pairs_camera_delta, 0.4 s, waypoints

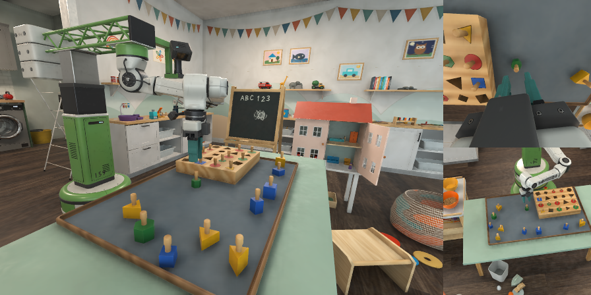R -87 30 664, -3 97 24, -22 23 -95, 32. Base. Camera 1050, 3 -97 -24

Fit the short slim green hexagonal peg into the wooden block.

position x=+0 y=+40 z=+11 | base forward=+0 left=+0 turn_left=+0.0
